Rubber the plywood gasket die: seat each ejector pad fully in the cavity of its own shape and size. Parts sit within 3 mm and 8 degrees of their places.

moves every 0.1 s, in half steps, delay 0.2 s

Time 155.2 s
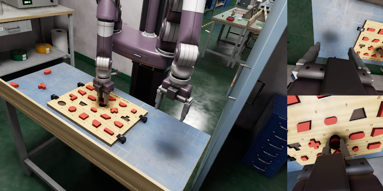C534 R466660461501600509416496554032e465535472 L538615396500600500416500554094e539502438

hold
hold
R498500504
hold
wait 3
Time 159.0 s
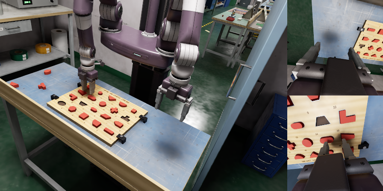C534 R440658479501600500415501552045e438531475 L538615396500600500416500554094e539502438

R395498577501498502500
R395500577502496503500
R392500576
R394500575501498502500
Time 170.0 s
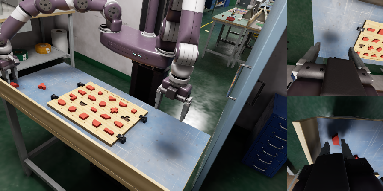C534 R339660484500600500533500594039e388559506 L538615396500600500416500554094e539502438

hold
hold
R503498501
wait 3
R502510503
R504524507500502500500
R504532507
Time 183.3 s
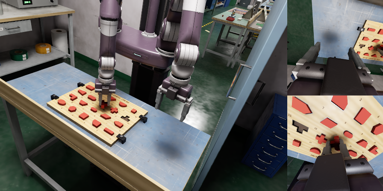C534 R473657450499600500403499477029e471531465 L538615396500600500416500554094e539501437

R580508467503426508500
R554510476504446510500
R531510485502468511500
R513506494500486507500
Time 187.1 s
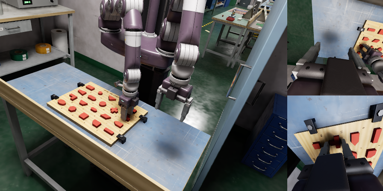C534 R499661440500600500446500416041e489540466 L538615396500600500416500554094e539501437

R464434518500508500533
R460426520500510500500
R460432520500508500500
R470448516500506500500
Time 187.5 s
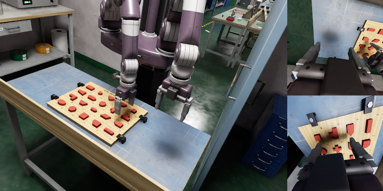C534 R495653442500600500443500418093e485530469 L538615396500600500416500554094e539501437

R481468512501504502500
R491486505
hold
hold
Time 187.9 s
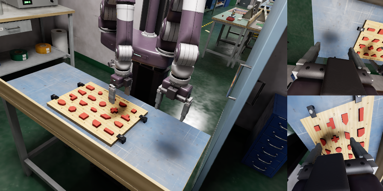C534 R488640445500600499438500421094e480519473 L538615396500600500416500554094e539501437

R499498503
hold
hold
hold
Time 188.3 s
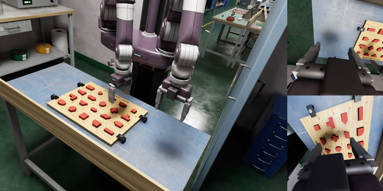C534 R488640445500600500438500421094e479519474 L538615396500600500416500554094e539501437

hold
hold
hold
hold
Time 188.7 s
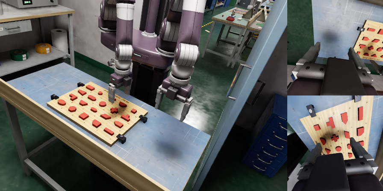C534 R488640445500600500438500421094e479519474 L538615396500600500416500554094e539501437

hold
hold
hold
hold
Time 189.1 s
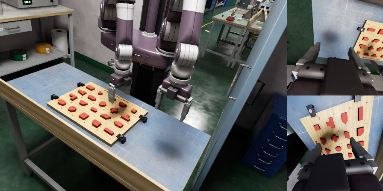C534 R488640445500600500438500421094e479519474 L538615396500600500416500554094e539501437

done
